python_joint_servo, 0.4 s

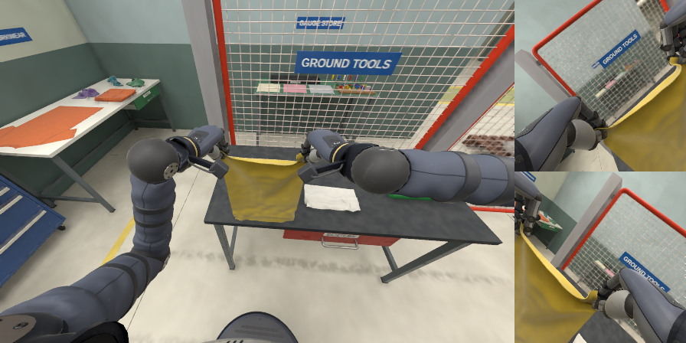R joints 99 51 -93 137 33 -71 82, 505 -96 1270, 45 13 -89, 85 25 46, 0, tips 16 43 125, 21 54 127, 8 49 126, -13 47 122, -27 49 109. L joints 34 14 -15 140 16 -102 18, 501 134 1270, 45 -11 -88, -86 21 -47, 0, tips 14 -43 124, 22 -50 126, 4 -47 125, -12 -47 121, -28 -49 109. Torso joints 864. Base. Head 5 45. Camera 131 6 1578, 70 6 -71, 9 -100 0
right.servo_j([1.726, 0.891, -1.619, 2.391, 0.582, -1.238, 1.431])
right.gripper.move(0.000)
right.move_thumb(0.016, 0.043, 0.125)
right.move_index(0.021, 0.054, 0.127)
right.move_middle(0.008, 0.049, 0.126)
right.move_ring(-0.013, 0.047, 0.122)
right.move_little(-0.027, 0.049, 0.109)
left.servo_j([0.588, 0.239, -0.257, 2.435, 0.275, -1.778, 0.312])
left.gripper.move(0.000)
left.move_thumb(0.014, -0.043, 0.124)
left.move_index(0.022, -0.050, 0.126)
left.move_middle(0.004, -0.047, 0.125)
left.move_ring(-0.012, -0.047, 0.121)
left.move_little(-0.028, -0.049, 0.109)
torso.move(0.864)
base.move(0.000, 0.000, 0.000)
head.move(0.086, 0.786)

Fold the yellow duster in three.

right.servo_j([1.761, 0.893, -1.635, 2.435, 0.626, -1.271, 1.453])
right.move_thumb(0.020, 0.079, 0.105)
right.move_index(0.019, 0.032, 0.116)
right.move_middle(0.005, 0.037, 0.119)
right.move_ring(-0.013, 0.048, 0.122)
right.move_little(-0.028, 0.049, 0.109)
left.servo_j([0.589, 0.236, -0.264, 2.479, 0.280, -1.848, 0.329])
left.move_thumb(0.020, -0.076, 0.106)
left.move_index(0.018, -0.028, 0.115)
left.move_middle(0.005, -0.038, 0.120)
